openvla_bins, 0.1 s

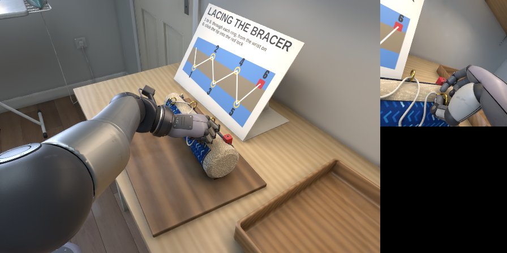R 39 25 606, 40 46 79, 91 -16 -37, 3, tips 15 27 91, 16 48 91, 6 36 58, -9 34 52. Base. Camera 509, 1 -77 -63

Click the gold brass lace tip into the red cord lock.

128 129 128 137 133 137 4 128 128 128 128 128 128 128 128 128 128 128 128 128 128 128
